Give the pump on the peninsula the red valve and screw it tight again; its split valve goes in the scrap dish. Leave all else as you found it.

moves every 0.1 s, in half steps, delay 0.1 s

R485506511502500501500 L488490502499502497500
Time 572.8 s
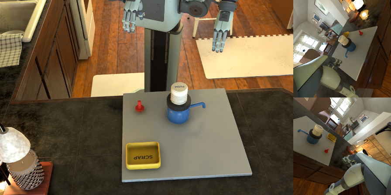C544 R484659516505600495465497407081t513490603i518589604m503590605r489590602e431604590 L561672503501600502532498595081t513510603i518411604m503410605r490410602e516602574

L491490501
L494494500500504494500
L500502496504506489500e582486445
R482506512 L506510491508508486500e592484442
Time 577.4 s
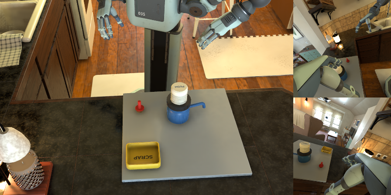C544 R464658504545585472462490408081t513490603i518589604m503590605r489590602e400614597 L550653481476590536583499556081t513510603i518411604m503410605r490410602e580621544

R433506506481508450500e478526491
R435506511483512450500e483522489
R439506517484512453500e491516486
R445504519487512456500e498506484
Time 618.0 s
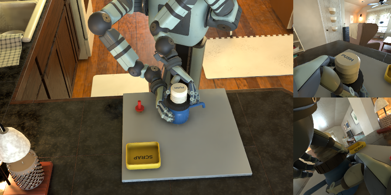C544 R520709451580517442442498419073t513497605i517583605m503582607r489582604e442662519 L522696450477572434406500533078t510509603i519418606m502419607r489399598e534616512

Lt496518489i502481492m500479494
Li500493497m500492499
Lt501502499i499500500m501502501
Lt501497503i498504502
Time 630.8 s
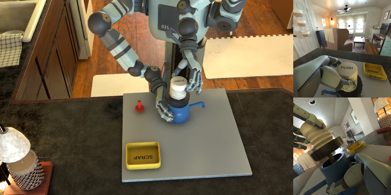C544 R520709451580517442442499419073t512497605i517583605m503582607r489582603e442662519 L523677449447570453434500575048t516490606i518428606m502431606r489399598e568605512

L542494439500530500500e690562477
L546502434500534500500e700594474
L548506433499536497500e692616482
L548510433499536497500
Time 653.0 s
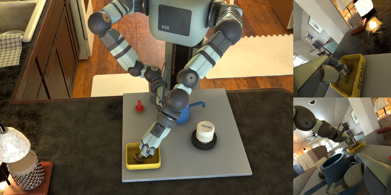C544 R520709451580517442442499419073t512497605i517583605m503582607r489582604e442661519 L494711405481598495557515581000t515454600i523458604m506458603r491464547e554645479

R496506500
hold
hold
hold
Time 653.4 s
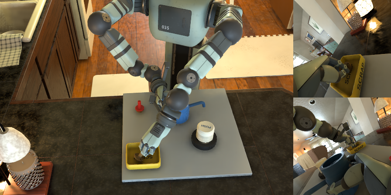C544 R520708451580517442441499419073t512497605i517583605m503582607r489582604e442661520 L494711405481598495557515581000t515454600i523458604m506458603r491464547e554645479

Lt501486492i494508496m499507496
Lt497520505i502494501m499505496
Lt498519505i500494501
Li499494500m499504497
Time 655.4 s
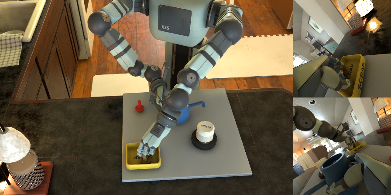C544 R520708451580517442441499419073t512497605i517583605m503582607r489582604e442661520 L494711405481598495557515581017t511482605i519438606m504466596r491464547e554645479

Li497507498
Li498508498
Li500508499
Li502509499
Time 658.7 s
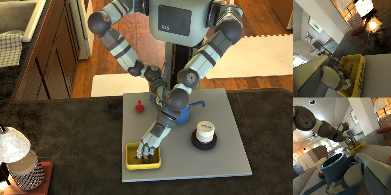C544 R520708451580517442441499419073t513497605i516583605m503581607r489582604e442661520 L494711405481598495557515581020t511482605i517430605m505471591r491464547e554645479

L497450497
Rt499528501i499485502r501496500 L497438497
L495444496
L496466494
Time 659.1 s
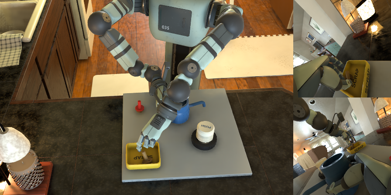C544 R520708451580517442441499419073t513497605i516583605m503581607r489582603e442661520 L494700405481598495557515581020t511482605i517430605m505471591r491464547e554640481

Rr501495500
hold
hold
hold
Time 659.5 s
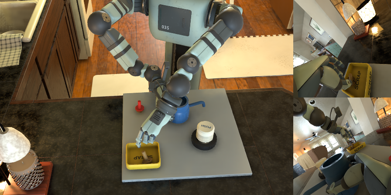C544 R520708451580517442441499419073t513497605i517583605m503582607r489582603e442661520 L494697405481598495557515581020t511482605i517430605m505471591r491464547e554639482

hold
Rt499528501i499485502r501494501 L496500494
L496500494
hold
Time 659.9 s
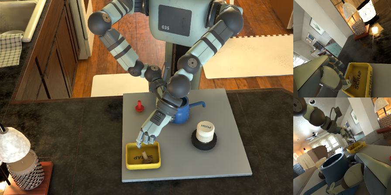C544 R520708451580517442442499419073t513497605i517583605m503582607r489582603e442661520 L494697405481598495557515581020t511482605i517430605m505471591r491464547e554638482

hold
hold
L495500517501498496500t502498500i503501500m499486509r500502509
L492496542502494494500i503504500m500470514
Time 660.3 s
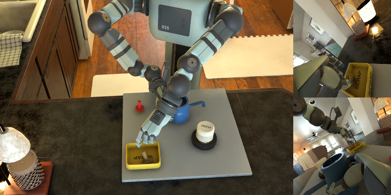C544 R520708451580517442441499419073t513497605i517583605m503582607r489581603e442661520 L494697406481598495557515581020t511482605i517430605m505470591r491464547e554639482

L488490568503490493500i502507500r500501507
L484488588506488491500i500510500
L483488597506488491500t500496499i500499500m501496501
L486492595506488491500t500500499i500505500m500499501
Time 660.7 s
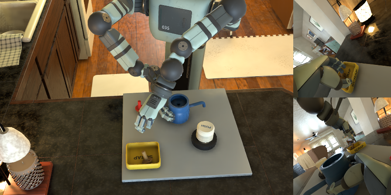C544 R520708451580517442442499419073t513497605i517583605m503582607r489582603e442661520 L492695422485599497551510585028t513480605i520438606m505442605r492466555e555628487

L486496594506488491500
L485498591506488490500t500502500m500499500e541456533
L486500589506488490500
L488502585506488491500
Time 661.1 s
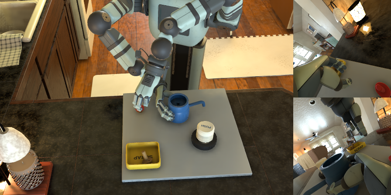C544 R520708451580517442442499419073t513497605i517583605m503582607r489582603e442661520 L489693445491600500544504590026t513480604i520441605m505441605r492466556e553619496

L488502568503490493500
L490502546502492494500
L494502519
hold
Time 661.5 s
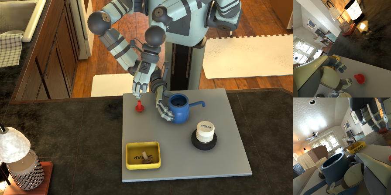C544 R520708451580517442442499419073t513497605i517583605m503582607r489582603e442661519 L487693459495600502538500593027t513481604i520441605m505441605r492466556e549615503

L497502492501500498500
hold
hold
Rt498528501m502486499
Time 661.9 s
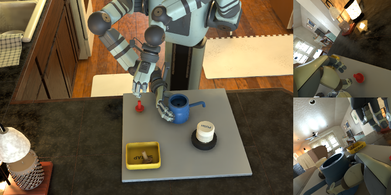C544 R520709451580517442442499419073t513497605i517583605m503582607r489582603e442662519 L488693459495600502538500593027t513481604i520441605m505441605r492466556e549614503

hold
hold
L491516494
L490532492
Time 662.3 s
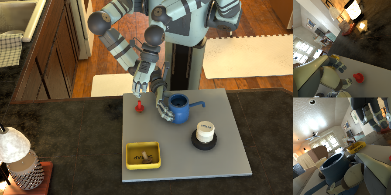C544 R520708451580517442442499419073t512496605i517583605m503582607r489582603e442661520 L487693459495600502538500593027t513481604i520441605m505441605r492466556e549614503

L491544490
L491548490
L493546491
L496540494
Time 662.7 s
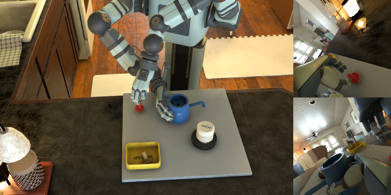C544 R520709451580517442442499419073t512496605i517583605m503582607r489582603e442661520 L486702459496600502538499593027t513481604i520441605m505441605r492466556e546618501

L496530494
L495520496
L495512496
hold
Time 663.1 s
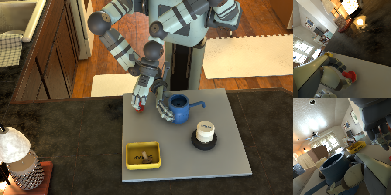C544 R520708451580517442442499419073t512496605i517583605m503582607r489582603e442661519 L486708458496600502538499593027t513481604i520441605m505441605r492466556e544621498

hold
hold
hold
L499502493t500499500i500502500m500501500
L499502491t500496500i500506500m500505500
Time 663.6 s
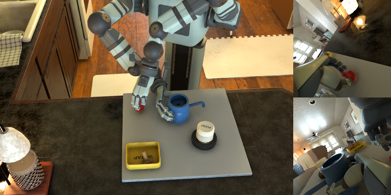C544 R520708451580517442442499419073t512496605i517583605m503582607r489582603e442661519 L486708458496600502538500593027t513481604i520441605m505441605r492466556e544621498

hold
Lt500496500i500506500m500505500
Rt500528501 Lt500496500i500506500m500505500
Li500506500m500505500
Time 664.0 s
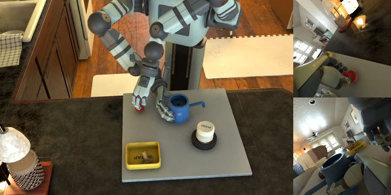C544 R520708451580517442442499419073t512496605i517583605m503582607r489582603e442661519 L487708458496600502538500593017t513476604i520448606m505446605r492466556e544621498

Lt500497500i500506500m500505500
Lt500497500i500506500m500505500
Lt500496500i500506499m500505500
Lt500501500i500501499m500505500
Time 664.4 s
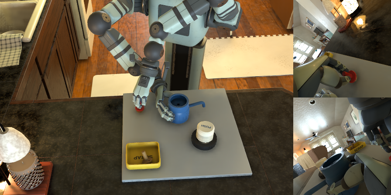C544 R520708451580517442442499419073t512496605i517583605m503582607r489582603e442661519 L487708458496600502538500593008t513474604i520454606m505452605r492466556e544621498

Lm500505500
Lt500495499i499505499m500501499r500500499
Lt501491498i499506499r500500497
Lt501493499i499505499
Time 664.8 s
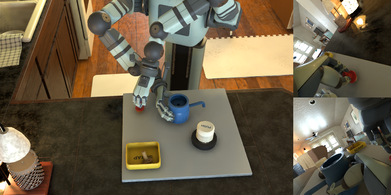C544 R520708451580517442442499419073t512496605i517583605m503582607r489582603e442661519 L487708458496600502538500593006t513474604i521455606m505456605r492466555e544621498

Li498506498m500501499
Lr500500498
Rt501528501 L495502496
Lr500499498
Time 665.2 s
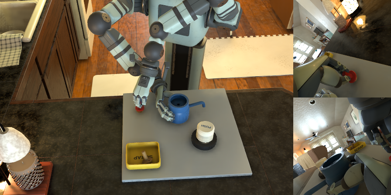C544 R520708451580517442442499419073t512496605i517583605m503582607r489582603e442661519 L487708458496600502538500593005t512473605i521455606m505456605r492466552e544621498

hold
hold
L495496496
L495488496
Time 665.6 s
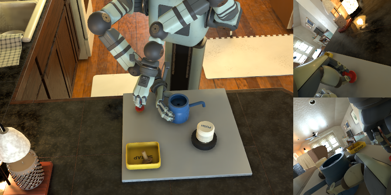C544 R520708451580517442442499419073t512497605i517583605m503582607r489582603e442661519 L487708458496600502538500593005t512473605i521455606m505456604r492465550e544621498

L496480494
L496470494
L496446494
L500424494
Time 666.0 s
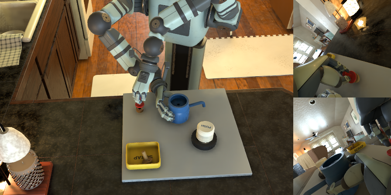C544 R520708451580517442442499419073t512497605i517583605m503582607r489582603e442661519 L487702458496600502538499593005t512473605i521455606m505456604r492465550e545619500

L520422488500498500500
L543432483500496500500t502494498m500500501
L568458475501494498500e624470502
L585484471501494498500
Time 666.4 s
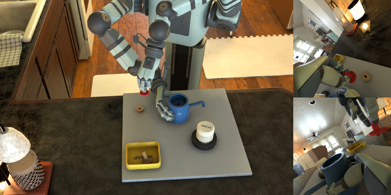C544 R520708451580517442442499419073t512497605i517583605m503582607r489582603e442661519 L493686457495600502536500593005t512473605i521455606m505455605r492465550e553612505

L590498469500492500500
L588502468500492500500
L578506473501494498500
L565508478499494497500
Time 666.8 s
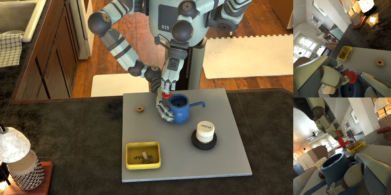C544 R520709451580517442442499419073t512497605i517583605m503582607r489582603e442661519 L514685451495600502531499595005t512473604i521455606m505455605r492465550e569610504

L537512487
L513514494
L500510496
hold
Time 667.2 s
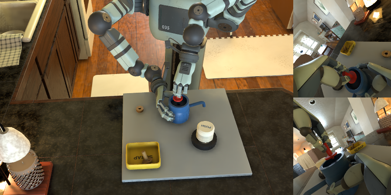C544 R520708451580517442441499419073t512497605i517583605m503582607r489582603e441661520 L521688450495600502530500596005t512473604i521455606m505455605r492465550e576610504

hold
hold
hold
hold
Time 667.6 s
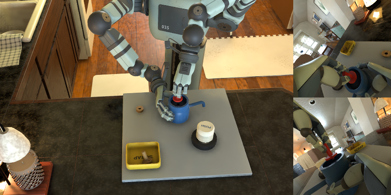C544 R520708451580517442442499419073t512497605i517583605m503582607r489582603e441661520 L521688450495600502529500596005t512473604i521455606m505455605r492465550e576611503

hold
L499498493t503494499m500501499
hold
hold
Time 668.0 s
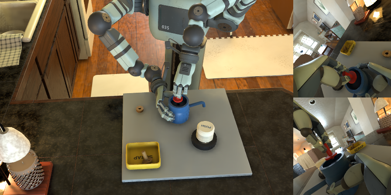C544 R520708451580517442442499419073t512497605i517583605m503582607r489582603e441661520 L521688449495600502529500596005t513473604i521455606m505456605r492465550e576611503

hold
L498502495
L500504496
L501508496
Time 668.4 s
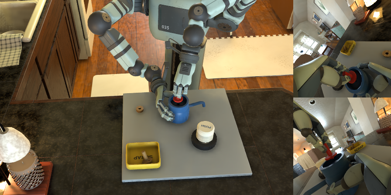C544 R520708451580517442442499419073t512497605i517583605m503582607r489582603e441661520 L521688449495600502529500596005t513473605i521455606m505456605r492465550e577611503

L501508496
L500510496
L498510495
L498508495
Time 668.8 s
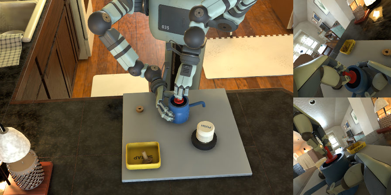C544 R520708451580517442442499419073t512497605i517583605m503582607r489582603e441661520 L522690449495600502529500596005t513473605i521455606m505456605r492465550e577611503

L498506495
hold
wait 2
L497502497
L497506497
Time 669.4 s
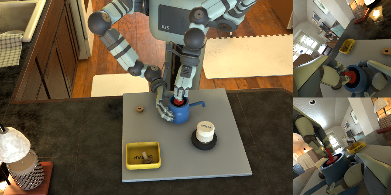C544 R520708451580517442442499419073t512497605i517583605m503582607r489582603e441661520 L522691449495600502529500596005t513473605i521455606m505456605r492465550e577611502

L495510496
L496510494
L498510495
L498512495
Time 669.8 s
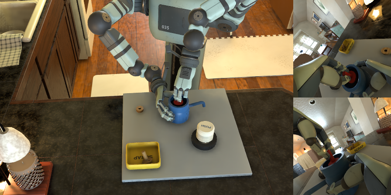C544 R520708451580517442442499419073t512497605i517583605m503582607r489582603e441661520 L522693449495600502529500596005t513473605i521455606m505456605r492465550e576612501

L498512495
L498512495
L500516496t502492498i498506498r500500499
L500518496i498507498
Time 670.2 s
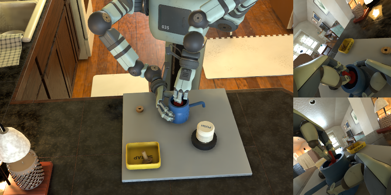C544 R520709451580517442442499419073t511496605i517583605m503582607r489582603e442661519 L522694449495600502529500596005t513473605i521455606m505456605r492465550e576612501

L498518495t501491497r500500498
L498518495
L500518496r500499499
L500518496t500492498
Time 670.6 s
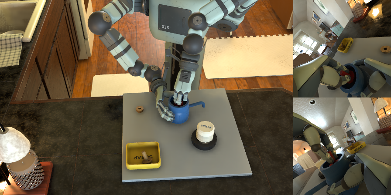C544 R520709451580517442442499419073t511496605i517583605m503582607r489582603e442661519 L521697449495600501529500596004t514473604i520456606m505456605r492465549e575613500

L500520496
L500522494
L500520494i499504499
L500524494
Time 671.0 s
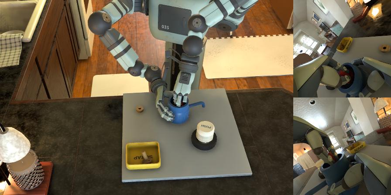C544 R520709451580517442442499419073t510496605i517583605m503582607r489582603e442662519 L521698450495600501529500596004t514473604i520458606m505455605r492464548e575614499

Rt504528502i499486502r500494501 L501526492
R495506496 L493506497500500500500t500492498m500502499
hold
R496506499
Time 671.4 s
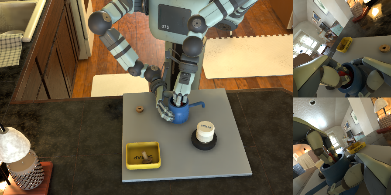C544 R520709451580516442442499419074t510496605i517583605m503582607r489582604e442662519 L521699450495600501529500596004t513473604i520458605m506455605r492464548e575614498

R497506501500500500500t504529501r501496500
hold
hold
Rr500494501 L496504499t501493498
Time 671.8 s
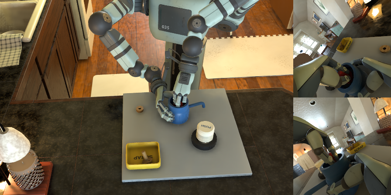C544 R520709451580516442441498419073t511496605i517583605m503582607r489582603e442662519 L521699449494600501529501596004t513473604i520458605m506455605r492464548e575614499

L496502499t500497500i500501500m500501500
L496502499t500501500i500499500m500499500
hold
Rr501496500 Lt500501500m500499500
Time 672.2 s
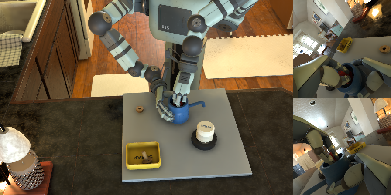C544 R520709451580516442441498419073t513497605i517583605m503581607r488581604e442661519 L521698450494600501529501596005t513473605i520457606m506454605r492464548e575614499

L497502497t500502500i499499500m500499500
L497490497t500503500i500498500m500498500
L497474497t500507500i500494500m500493500r500500501
L497446497t500507500i501487500m500491500r500501504
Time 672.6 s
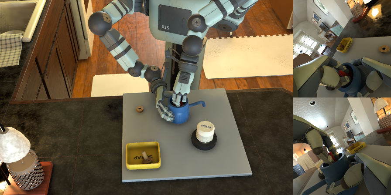C544 R520708451580516442441498419073t514497605i517583605m503581607r489581603e442661519 L521697450494600501530500596009t513475604i520455606m506451605r492464548e575613499

L500426494500498500500t500504500i500488499m500491499r500501504
L515436484501494509500t500501500i500493499m500496500r500501504
L532460474501486520500t500498500m500500501r500501504
L545486464502482527500t500497500m500502501
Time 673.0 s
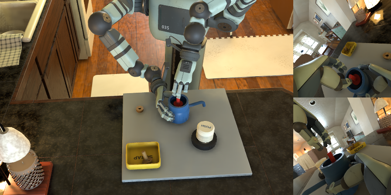C544 R520708451580516442441498419073t514497605i517583605m503581607r489581603e442661519 L522685449491600501528501596025t513480604i520444605m506442605r492465552e579610505

L551504458502480529500
Rt499528501r501495500 L552512456501478530500i500500501
L552512456501478530500
L550510460501478530500
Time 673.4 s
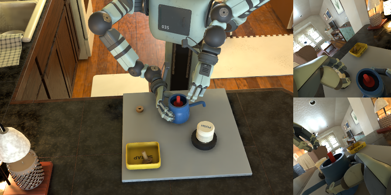C544 R520709451580516442442499419073t514497605i517583605m503581607r489581603e442662519 L532684442470595500513504599021t513478604i520444605m506444605r492466555e595616503

L550510462501478530500e631594511
L550510462501478530500e630616509
L550512460501478530500e622628512
L551512458501478530500e610632520
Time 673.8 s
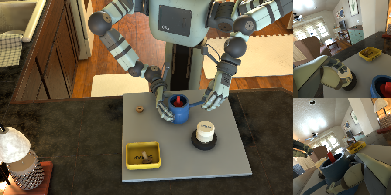C544 R520709451580516442441499419073t514497605i517583605m503581607r489581603e442661519 L543686434449586494496504600021t513477604i520444606m506444605r492466555e612629502

L550512460502478529500e596624530
L539508466502482522500e575604532
L525504475500488515500e559586530
Rt498528501r501494501 L510502487499494508500
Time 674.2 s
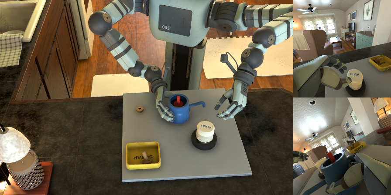C544 R520709451580517442441499419073t514497605i517583605m503581607r489581603e442661519 L554689426433573487481500598021t513477604i520444606m506444605r492466555e624645502

L500500494499496502500
hold
L495498496
hold
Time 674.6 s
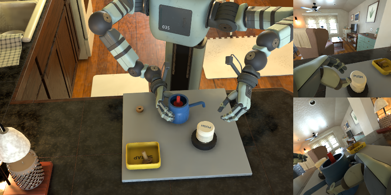C544 R520708451580516442441499419073t512496605i517583605m503581607r489581603e442661519 L555689425431570484478500598021t513477604i520444606m506444605r492466555e626648503

Lt500506501i500491500m500496500r500500501
Lt499524501i500473498m500482500r500501511
Lt498541494i499461492m499466496r498480535
Lt500543487i498458486m498456489r497447540
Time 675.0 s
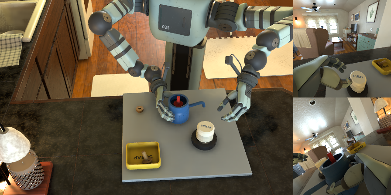C544 R520709451580516442441499419073t512496605i517583605m503581607r489581603e442661519 L555689425431571484478500598036t512484606i520434606m506439606r492467558e626648503

Lt499532484i498470485m498462485r496424519
Lt500517489r500440498
Lt501507493i499494495
Lt501503497r501490494
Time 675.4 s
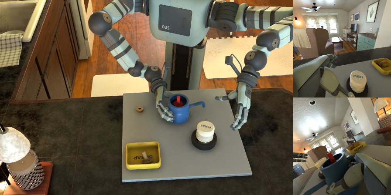C544 R520709451580516442441499419073t512496605i517583605m503581607r489581603e442661519 L555689425431571484478500598081t511528592i518392591m504392593r488399594e626648503

L495500496t501499501i500501501m500502502r500501502
L488510493t500495505i500505504m500506505r500506506
L478522489t500491507i500508507m500509507r500510508
L469534486t500491507i500510508m500505504r500506504
